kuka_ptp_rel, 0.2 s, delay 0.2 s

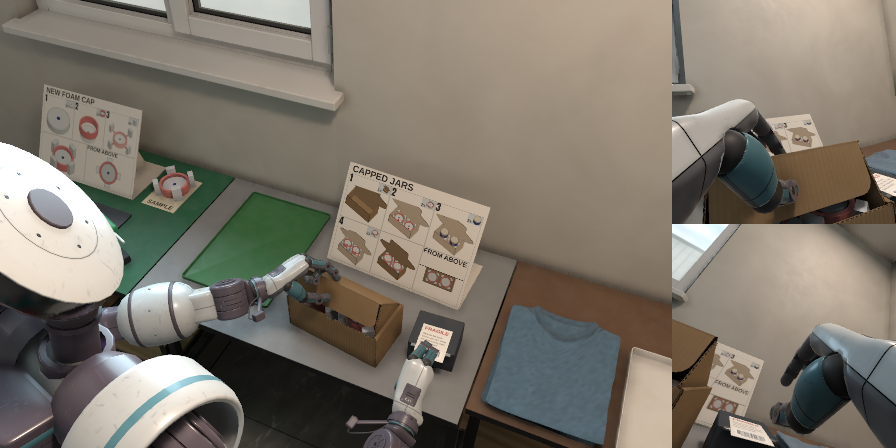R joints 25 55 -54 108 -84 -46 138, 644 -226 157, 86 26 -44, 47 -3 88, 15, tips 22 33 154, 23 83 154, 9 55 93. L joints 21 36 -35 115 -21 -25 81, 657 64 188, 58 -52 -63, -76 -7 -64, 18, tips 23 -32 153, 23 -86 154, 9 -54 87. Torso joints 542. Base. Camera -129 -640 1376, 56 48 -68, 63 -77 -2

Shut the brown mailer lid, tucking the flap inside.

R: PTP_REL {A1 -0.05, A2 0.03, A3 0.03, A4 0.08, A5 -0.02, A6 -0.04, A7 -0.02}
R: GRIP(15.0)
L: PTP_REL {A1 -2.46, A2 -1.68, A3 2.25, A4 -0.37, A5 -3.55, A6 2.71, A7 0.16}
L: GRIP(2.7)
